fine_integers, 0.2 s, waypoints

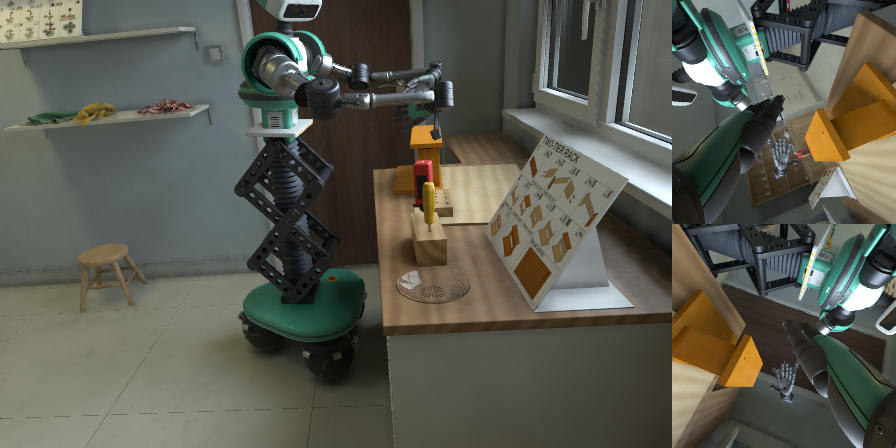R 519 -208 1012, 30 86 -41, -95 33 0, 30, tips 56 103 75, 26 143 97, 5 154 102, -17 144 98, -40 122 86. L 519 211 1011, 32 -86 -40, 94 34 1, 30, tips 55 -104 74, 27 -144 97, 4 -153 102, -18 -145 97, -40 -123 85. Base. Camera 519 -1814 1291, -19 92 -36, 98 17 -9
51947,-20768,101161,-12084,16950,7809,2986,5601,10344,7501,2640,14300,9720,453,15359,10181,-1718,14413,9813,-4004,12171,8644,51887,21110,101052,11896,16957,-7670,2987,5521,-10373,7434,2658,-14383,9692,423,-15337,10171,-1784,-14505,9704,-3996,-12280,8494,0,0,0

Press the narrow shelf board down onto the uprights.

53245,-18997,99485,-8201,19555,8276,2944,5637,10400,7450,2640,14307,9750,461,15377,10160,-1716,14486,9734,-4033,12289,8530,53118,19571,99445,8033,19427,-8154,2920,5585,-10365,7434,2650,-14393,9699,423,-15308,10207,-1761,-14456,9767,-3977,-12191,8564,25,2,1
